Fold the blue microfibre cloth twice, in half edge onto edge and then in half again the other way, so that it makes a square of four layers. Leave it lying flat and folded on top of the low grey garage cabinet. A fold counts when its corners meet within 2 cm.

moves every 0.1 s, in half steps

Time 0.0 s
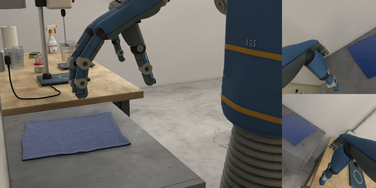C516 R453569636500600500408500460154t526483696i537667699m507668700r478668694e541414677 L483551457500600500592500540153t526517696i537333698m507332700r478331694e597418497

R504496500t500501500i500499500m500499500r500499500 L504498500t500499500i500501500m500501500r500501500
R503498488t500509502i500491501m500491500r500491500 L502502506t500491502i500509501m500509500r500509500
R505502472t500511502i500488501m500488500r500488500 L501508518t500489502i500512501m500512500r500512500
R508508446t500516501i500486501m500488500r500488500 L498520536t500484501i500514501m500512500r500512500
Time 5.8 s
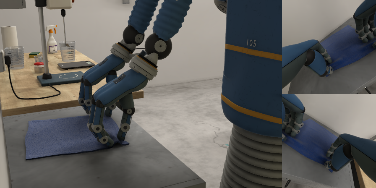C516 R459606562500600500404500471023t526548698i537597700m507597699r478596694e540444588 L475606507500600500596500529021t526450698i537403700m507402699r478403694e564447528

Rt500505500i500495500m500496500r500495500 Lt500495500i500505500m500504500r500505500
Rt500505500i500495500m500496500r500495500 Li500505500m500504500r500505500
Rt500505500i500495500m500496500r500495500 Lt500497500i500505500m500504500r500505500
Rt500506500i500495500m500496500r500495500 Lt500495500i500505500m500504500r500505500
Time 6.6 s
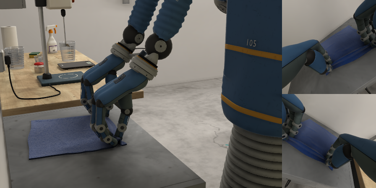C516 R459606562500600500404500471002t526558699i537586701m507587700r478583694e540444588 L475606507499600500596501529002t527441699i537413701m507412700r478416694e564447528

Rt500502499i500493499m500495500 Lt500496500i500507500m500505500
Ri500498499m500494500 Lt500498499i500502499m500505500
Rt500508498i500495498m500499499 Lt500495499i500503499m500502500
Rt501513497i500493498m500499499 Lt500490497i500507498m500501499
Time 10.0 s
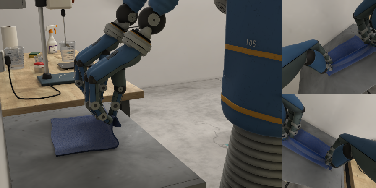C516 R452588561502600501404502471000t526559699i537584701m507583699r478581694e544433596 L470588505501600501596499529000t527439699i538414701m507417699r478419694e571437526

R419518475 L421518475
R421528477 L423526477
R425536477 L427536477
R437544479 L439544481
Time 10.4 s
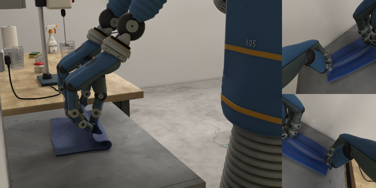C516 R438593556502600501404502471000t526559699i537584701m507583699r478581694e534442596 L455593501502600500596498529000t527439699i538414701m507417699r478419694e564448524

R449546484 L451546486
R468540489 L470540489
R482528495 L484528495
R494512498 L496514498
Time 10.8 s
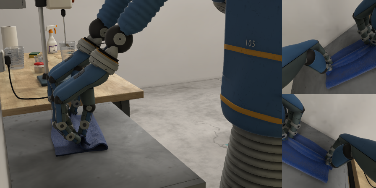C516 R430601554502600501404502471000t526559699i537584701m507583699r478581694e528451594 L448601498502600500596498529000t527439699i538414701m507417699r478419694e558458522

hold
R504498500
hold
hold
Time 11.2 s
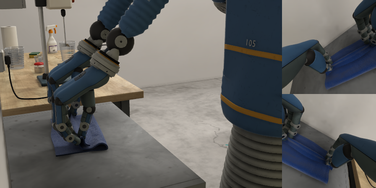C516 R430602554500600500404500471000t526559699i537584701m507583699r478581694e528452594 L448602498500600500596500529000t527439699i538414701m507417699r478419694e558459522

hold
hold
L502496500
R502496500 L500496500
hold
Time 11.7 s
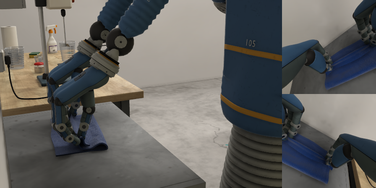C516 R430602554500600500404500471000t526559699i537584701m507583699r478581694e528452593 L447602498500600500596500530000t527439699i538414701m507417699r478419694e558459522

hold
hold
hold
R504494500r500501500 L506496500t500486496i499511497
R506494500t500501499i500504500m500510502r499512502 L508496500t500499499i499497500m500489502r499487502
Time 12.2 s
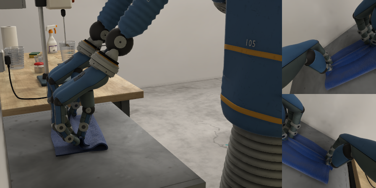C516 R429602554500600500404500471000t526559699i537584701m507583699r478581694e528452593 L447602498500600500596500529000t527439699i538414701m507417699r478419694e558459522

R508498500t500475501i500529501m500528502r499537503 L508498500t500523500i499476501m500472502r499464503
R506504500t501467501i500542500m500545501r500542501 L506504500t500539500i499455499m500454502r500459501
R506508500t500461499i499537499m500535500r501540498 L504506502t501536501m500466500r501460498
R502508500t500475498i499517498m500518499r501521497 L502508500t499528499i500477498m500482498r501479497
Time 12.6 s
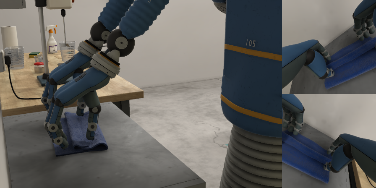C516 R430603554500600500404500471067t527530700i537622701m507624701r478623696e528452593 L448603498500600500596500529070t527472699i537376701m507376701r478378696e558459522

R496502498498500504500i500511498m500509499r500510498 L496502498500500504500t499513499i500491498m500492498r500489498
R488496495496500508500t500495499 L490496494498500508500t499506499
R478490491495500514500t500499500 L478490493497500514500
R469486487495500518500 L468486489495500518500i500499500m500498500
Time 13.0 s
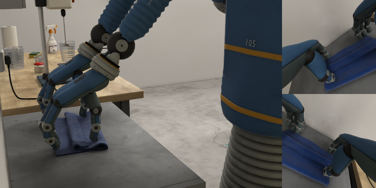C516 R428603553496600498405496471090t526517698i537632700m507632700r478633694e528454592 L445603498496600499595504529090t526484698i537367699m507368699r478367694e557460522

R463486488495500520500 L463486488493500520500
R461486488495500520500 L461486486493498520500
R461486488493500520500 L461486486493498520500
R463488486493500522500e489542482 L461488488493500522500
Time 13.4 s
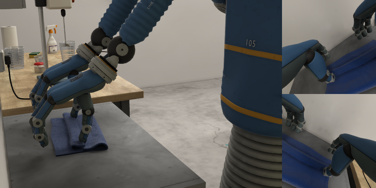C516 R420601551484599495406484471090t526517698i537633699m507633700r478633694e529457589 L437601495484599495594517530090t526484698i537367699m507367699r478367694e556463525

R461486488493500522500e486542489 L462488490493500522500
R463488488493500522500e480542495 L463488488493500522500e484546499
R463488488493500522500e476540501 L463486488493500520500e484546491
R463488488493500522500e470540505 L463488486493500520500e483546481
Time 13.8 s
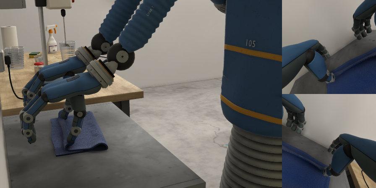C516 R413600549473596491408472471090t526517698i537633699m507633700r478633694e527461588 L430600493473596492592528529090t526484698i537367699m507367699r478367694e554468527

R463488488493500522500e466540511 L463488486493500522500e485548473
R468486489495500518500e463536518 L465486487493500520500e487544467
R478474493498500508500e467514529 L478474491496500510500e494522464
R490454496502500496500e476484539 L492456494502498496500e502494464
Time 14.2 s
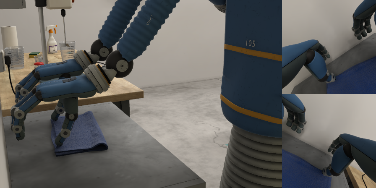C516 R406598546462592488413460473090t526517698i537633699m507633700r478633694e523464590 L423598491462592488588540527090t526484698i537367699m507367699r478367694e553471523

R512434503503500484500e492454542 L514436501505500486500e515462469
R534424511505500478500e511438532 L534424511507500478500e523444483
R559428518507500476500 L557428518509502478500e528436499
R573438521507498478500 L571438525509500478500e528438511
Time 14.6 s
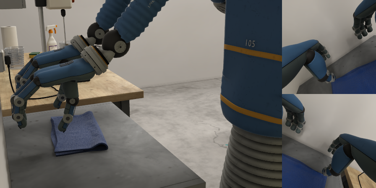C516 R408588547470595491409468472090t526517698i537633699m507633700r478633694e526451596 L425588491470595490590532528090t526484698i537367699m507367699r478367694e558459521

R577456523507500480500 L577456523507500480500e527446515
R571468523505500484500 L573468523505500484500e522458511
R559480520503500488500 L561480517505500488500
R545488514504500490500 L547488512504500490500
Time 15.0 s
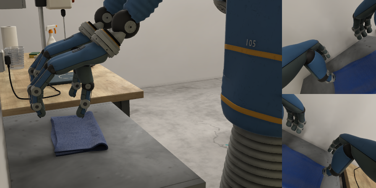C516 R422580552481598494406480471090t526517698i537633699m507633700r478633694e534440598 L440580496480598494593521529090t526484698i537367699m507367699r478367694e564447524

R526494509 L528494507
R512496503
hold
hold
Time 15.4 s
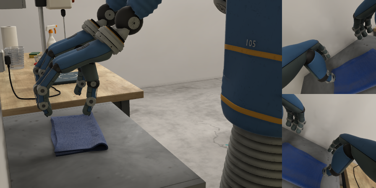C516 R426579553483598495406483471090t526517698i537633699m507633700r478633694e535438599 L443579497483598495594518530090t526484698i537367699m507367699r478367694e566445525

hold
hold
hold
R504496500 L506496500
R504496500
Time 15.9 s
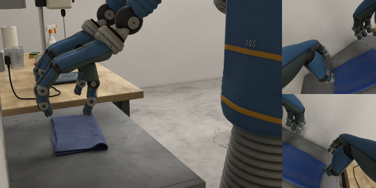C516 R426579553484599495406483471090t526517698i537633699m507633700r478633694e535438599 L443579497483598495594518529090t526484698i537367699m507367699r478367694e566445525

hold
L504496500
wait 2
R509496486500494500500t500509500i500491500m500491500r500492500 L520494491
R519496469502486500500t500513500i500488500m500488500r500488500 L539490482
R528496447502476500500t500512500i500488500m500488500r500488500 L567486469500502502500
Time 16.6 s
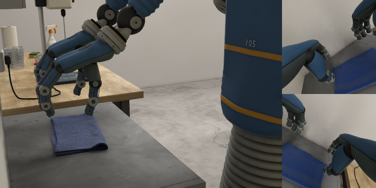C516 R427579550484599495407483468076t526524698i537626700m507626700r478627694e535438599 L446579496483598494594518529090t526484698i537367699m507367699r478367694e567443523

R535496430504470500500t500510500i500488500m500487500r500488500 L586482462500502504500
R539496418504464498500t500509500i500488500m500487500r500488500 L606482453500502504500
R542498412504458498500t500509500i500489500m500489500r500489500 L616480451
R540500414504456498500t500509500i500495500r500495500 L620480449502502500500
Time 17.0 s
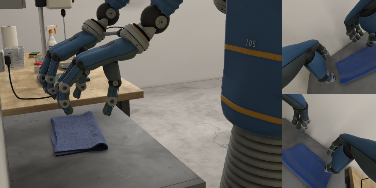C516 R433580537486599495415486449049t526535698i537611700m507610700r478612694e532439603 L462576488479597493593522528090t526484698i537367699m507367699r478367694e576433510

R538502416502456498500t500503500i500497500r500497500 L622480447502502500500
R537502420500456496500t500504500 L622480447502502500500
R535506426500456496500t500501499i500498500m500499499 L622482447500502500500
R531504433500456496500t500502500i500499500m500500499 L622482449500502500500
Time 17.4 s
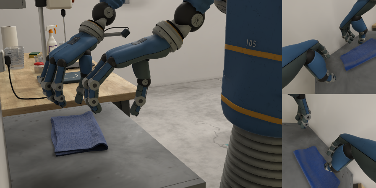C516 R439581522489599495432489427042t527541698i537608700m507608700r478609694e523443609 L483573479476597493593525527090t526484698i537367699m507367699r478367694e590424493

R529506437500456496500 L620482451
R528508443500456496500m500501500 L608482455500502498500
R526510447500456496500 L590486462502502498500
R522512453500456496500 L565490473
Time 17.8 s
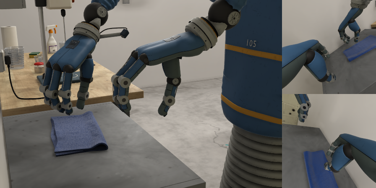C516 R445583511493600496454493411041t527541698i537607700m507608699r478609694e513453615 L502570471474596493593527525090t526484698i537367699m507367699r478367694e605420480

R518512457500456498500 L543492482
R516514463500456496500 L524494491500500496500
R515516467500456496500
R513518473500458496500
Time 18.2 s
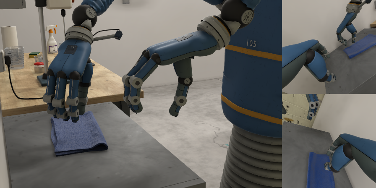C516 R448586503496600498480497402041t527542698i537607700m507608699r478609694e505467618 L507569468474596494593526525090t526484698i537367699m507367699r478367694e610419476

R513520475500458496500
R511520480500458496500
R509522486500458498500
R508522492502460498500
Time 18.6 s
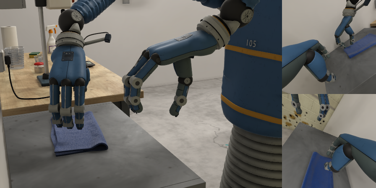C516 R449590499498600499507499400041t527542698i537607700m507608699r478609694e501484615 L507569468475597494593526525090t526484698i537367699m507367699r478367694e610418476

R506520496502466498500
R506516498502474498500
R504510502502482498500
R506504504500490500500
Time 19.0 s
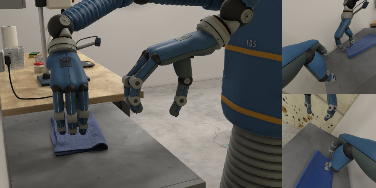C516 R450593498500600500525500403041t527542698i537607700m507608699r478609694e502496608 L507569468475597494593526525090t526484698i537367699m507367699r478367694e610418477

R504500506500496500500
hold
hold
hold
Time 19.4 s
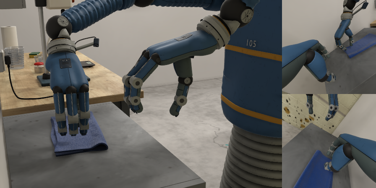C516 R450594498500600500528500404041t527542698i537607700m507608699r478609694e503498607 L507569468475597494593526525090t526484698i537367699m507367699r478367694e610418477

hold
hold
L500496504
L498496504
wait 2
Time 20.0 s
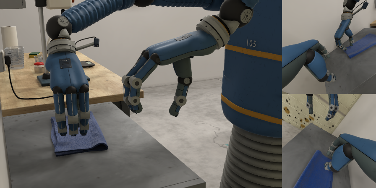C516 R450594498500600500528500404041t527542698i537607700m507608699r478609694e503498607 L507569468475597494593526525090t526484698i537367699m507367699r478367694e610418477

hold
R504508506
R502520508
R502538508
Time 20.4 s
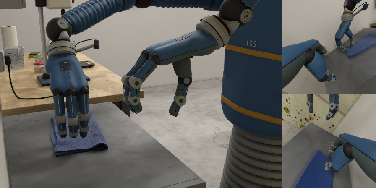C516 R450596498500600500528500404041t527542698i537607700m507608699r478609694e503499606 L507569468475597494593526525090t526484698i537367699m507367699r478367694e610418477

R502546508
R502546506
R504540506
R504526506
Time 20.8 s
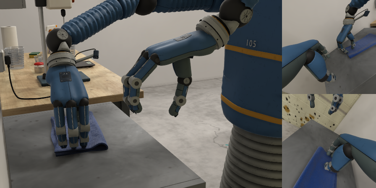C516 R449604498501600500528500404041t527542698i537607700m507608699r478609694e503505605 L507569468475597494593526525090t526484698i537367699m507367699r478367694e610418477

R506516506
R506506506
Rm500500501
hold
hold
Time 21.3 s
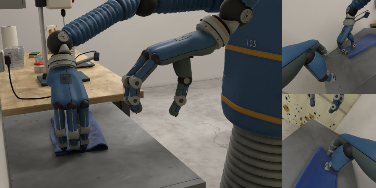C516 R449605498500600500528500404040t527541698i537607699m507608699r478609694e503507604 L507569468475597494593526525090t526484698i537367699m507367699r478367694e610418477

Rt500506499i500496500m500495500r500495500
Rt500506500
Ri500496500m500495500r500495500
Rt500504500i500496500m500495500r500495500
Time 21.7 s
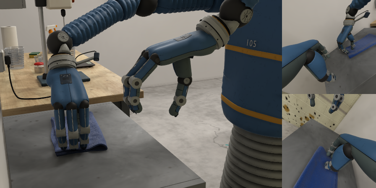C516 R449605498500600500528500404032t527546698i537604699m507603699r478604694e503507604 L507569468475597494593526525090t526484698i537367699m507367699r478367694e610418477

Rt500505500i500496500r500495500
Rt500505500i500496500m500495500r500495500
Rt500505500i500496500m500495500r500495500
Rt500506499i500496500r500495500
